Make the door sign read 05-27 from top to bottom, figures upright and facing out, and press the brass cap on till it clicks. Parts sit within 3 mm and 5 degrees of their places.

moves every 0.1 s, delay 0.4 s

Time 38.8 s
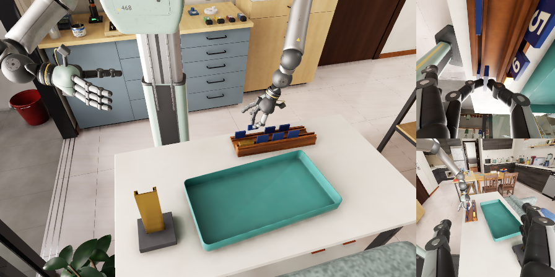C544 R429603413596526507507498400126t500425645i523574647m500574647r477574647e323606470 L547685468464593491523500403001t500510644i523411640m500491645r477412640e584558520

L465480461501500500500i500502501
L465480461
L465480460
L466480461501500500500e487509458
L466480461e484505455
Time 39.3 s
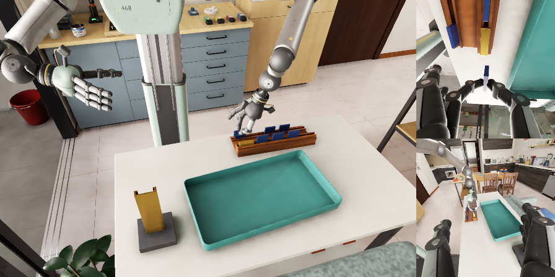C544 R429603413596526507508499400126t500425645i523574647m500574647r477574647e323606470 L529674446463593493523502403001t500510644i523415642m500491645r477422644e584564508

L466480461
L465480462501500500500
L465480461
L466481461
L466480461501500501500
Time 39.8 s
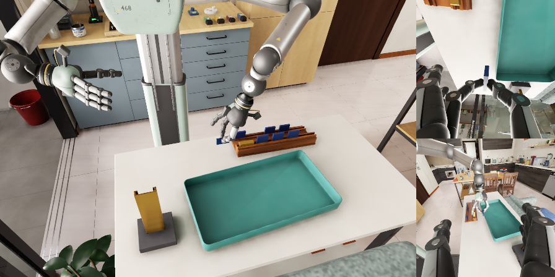C544 R429603412596526507507499400126t500425645i523574647m500574647r477574647e323606470 L511664423463593494523503403001t500510644i523418644m500491645r477422645e578570486

L466480461
L466480462
L466480462
L467480462500500500500
L467481462
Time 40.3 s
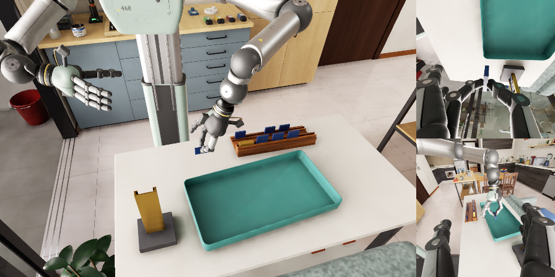C544 R429603413596526507508499400126t500425645i523574647m500574647r477574647e323606470 L493653401462592496523506403001t500510644i523418644m500491645r477422645e565571463

L466481461500500500500
L466483462501500500500
L467487462
L469494465e432483478
Re501500498 L475498471e434485485
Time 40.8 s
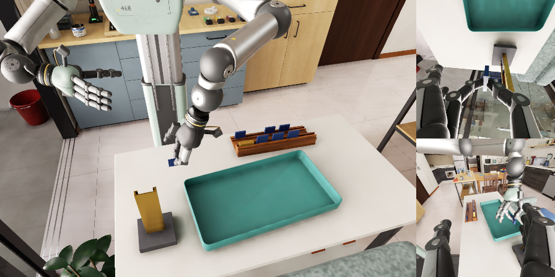C544 R429603413596526507507499400126t500425645i523574647m500574647r477574647e323606470 L475643379462592497523507403001t500510644i523418644m500491645r477422645e543567444

L482500477e439494491
L491501487e455502496
L496498495e474501499
L501500500e486502500
Le493501500
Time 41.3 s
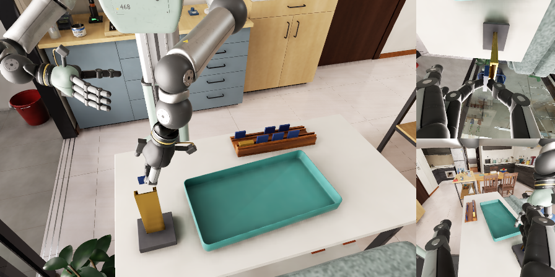C544 R428604413596526507508499400126t500425645i523574647m500574647r477574647e323605470 L458639359462592499523508403001t500510644i523418644m500491645r477422645e511559431

hold
hold
hold
hold
L501500505
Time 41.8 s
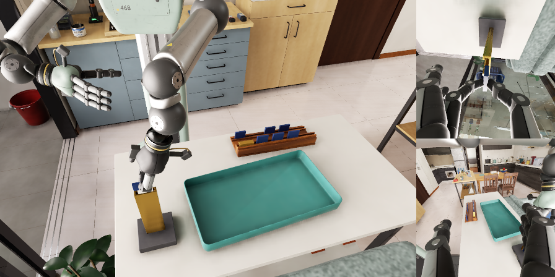C544 R429603413596526507508498400126t500425645i523574647m500574647r477574647e323606470 L456639356462592498523507403001t500510644i523418644m500491645r477422645e499559430

L503500506
L503499506
L503499505
hold
hold
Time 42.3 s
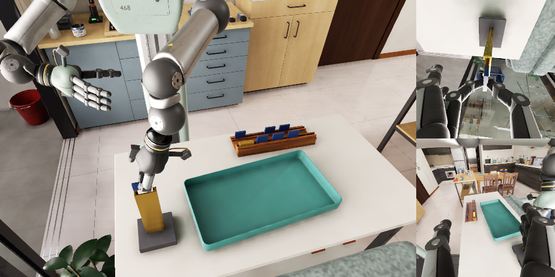C544 R428603413596526507508499400126t500425645i523574647m500574647r477574647e323605470 L456639356462592498523507403001t500510644i523418644m500491645r477422645e500559430

L500500503
L500503503499501499500
L500506504499502499500
L501508504
L502508503
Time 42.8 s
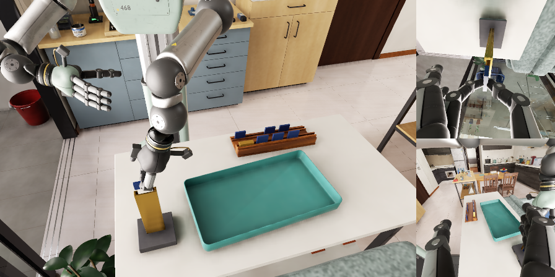C544 R428603413596526507508499400126t500425645i523574647m500574647r477574647e323606470 L457639356462592498523507403001t500510644i523418644m500491645r477422645e502559430

L501508503
L501507503
L501506503
L500506504
hold
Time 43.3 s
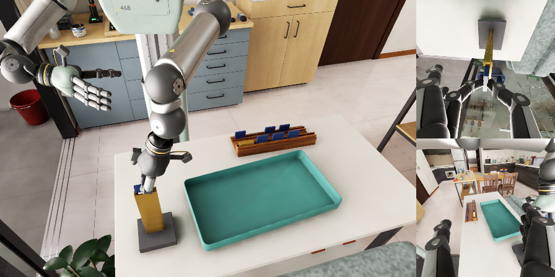C544 R428603413596526507508499400126t500425645i523574647m500574647r477574647e323605470 L456643356463593498521506403001t500510644i523418644m500491645r477422645e501561430

L501500504
hold
hold
Lt500487494m500521489
L501498504t500499500m500501500
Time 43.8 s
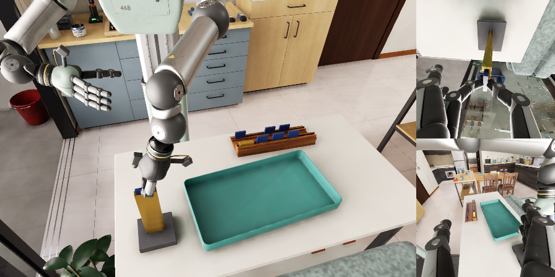C544 R428603412596526507508499400126t500425645i523574647m500574647r477574647e323606470 L456646356463593498522506403001t500510644i523418644m500491645r477422645e500563430

Lt500501500m500499500
hold
Lt500501499m500501499
Lt500501499i500499499m500500499r500498499
Lt500505500i500496498m500496500r500495498
Lt500509501i500488493m500493500r500486493
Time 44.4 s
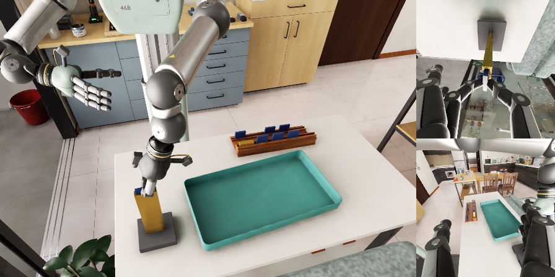C544 R428603413596526507508499400126t500425645i523574647m500574647r477574647e323606470 L456646356463593498521506403005t500511644i523418644m500489646r477422645e500563430

Li500487491r500485492
Lt500505501i500487490r500487491
L502497504r500488491
L505494507i500492493r500491493
L512488512
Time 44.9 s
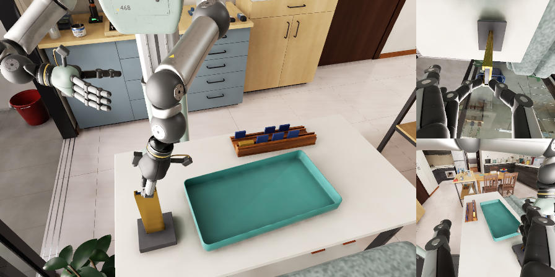C544 R428603413596526507508499400126t500425645i523574647m500574647r477574647e323606470 L456646357463593498521506403013t500516644i523413641m500485646r477417642e500563430

L520484518r500497498
L530489526i500494495
L538499533499500500500
L541507537i500497497
L541509537i500497497
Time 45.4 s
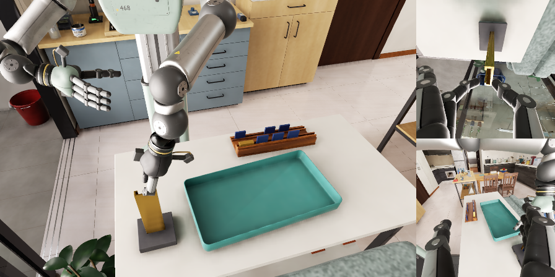C544 R428603412596526507508499400126t500425645i523574647m500574647r477574647e323606470 L458644358463593498521506403021t500520645i523404634m500482646r477399630e507562431

L540509536
L540510536500500500500e544503530
L540511536
L540510535
L541510535499500501500
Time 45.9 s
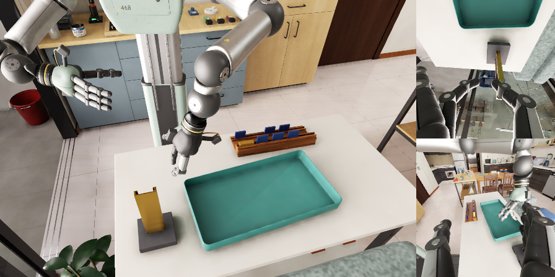C544 R429603413596526507508498400126t500425645i523574647m500574647r477574647e323606470 L478644375463593496522505403021t500520645i523399631m500481646r477398629e540565441

L541510535
L540510536
L540510536500500499500
L540510535
L540510535
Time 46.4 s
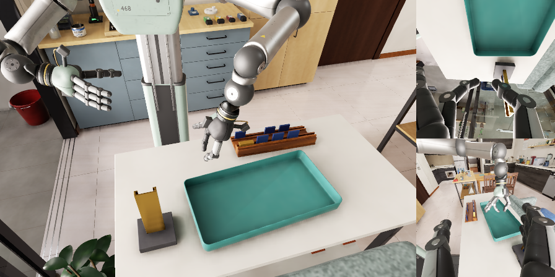C544 R429603413596526507508499400126t500425645i523574647m500574647r477574647e323606470 L500650395463593495522504403021t500520645i523397629m500481646r477398629e563567461

L541510536499500500500
L541510536
L540509535
L540510535
L539510535499500500500
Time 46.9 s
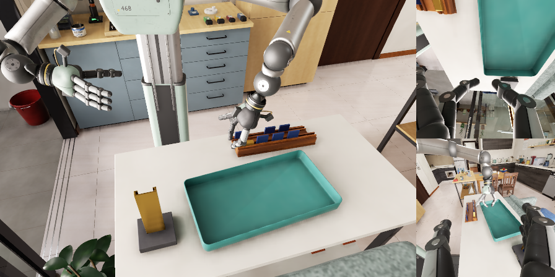C544 R429603413596526507508499400126t500425645i523574647m500574647r477574647e323606470 L522656414463593494522503403021t500520645i523397629m500481646r477398629e577566483

L539510535
L539510535
L540510535
L539512535
L538515534499500499500
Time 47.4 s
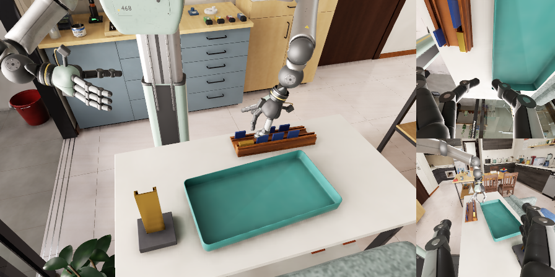C544 R429603413596526507508499400126t500425645i523574647m500574647r477574647e323606470 L544662433463593493522501403021t500520645i523397629m500481646r477398629e583563505

L533521530
L528528526
L519528517
L511525510
L504516505
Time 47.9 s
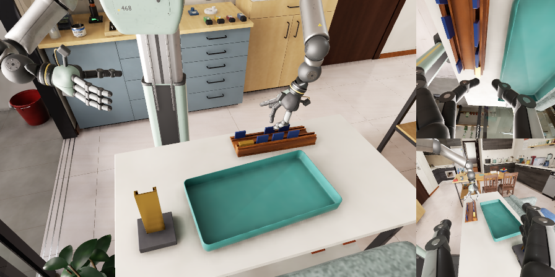C544 R429603413596526507508499400126t500425645i523574647m500574647r477574647e323606470 L566669452463593492522500403021t500520645i523397629m500481646r477398629e584558519

L501508504
hold
L499499501
hold
hold
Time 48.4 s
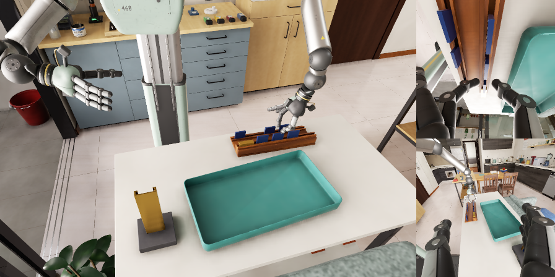C544 R429603412596526507507499400126t500425645i523574647m500574647r477574647e323606470 L576682461463593492522500403021t500520645i523397629m500481646r477398629e584560517

hold
hold
L498499500
L497498499
L497498498
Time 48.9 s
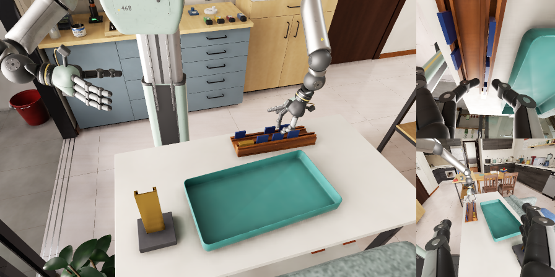C544 R429603413596526507507499400126t500425645i523574647m500574647r477574647e323606470 L576683461464593492522500403021t500520645i523397629m500481646r477398629e584560517

hold
hold
hold
L499504502
L499510503500499500500t500499500
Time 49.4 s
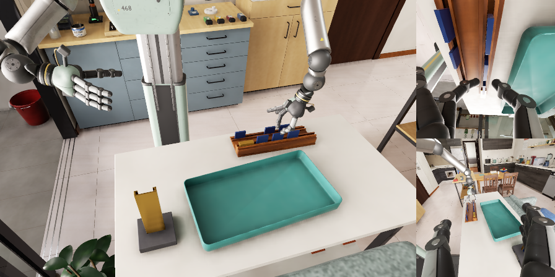C544 R429603413596526507508498400126t500425645i523574647m500574647r477574647e323606470 L575683460464593492522500403021t500520645i523397629m500481646r477398629e584560516

L499513502t500495500m500504500
L499513501
L499511502t500495500
L499507501t500495500m500504500
L499503501t500495500m500504500
Lt500495500
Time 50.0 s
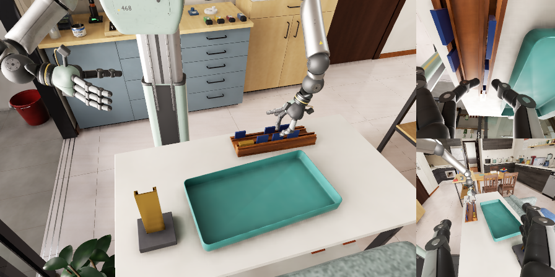C544 R429603413596526507508499400126t500425645i523574647m500574647r477574647e323606470 L575687460464593491523500403020t500519645i523397629m500482646r477398629e584562514

Lt500495500m500504500
Lt500495500m500504500
Lt500494497i500501501m500509496
Lt500485492i500505505m500525487r500503503
Lt500476485i500506505m500537475r500506505
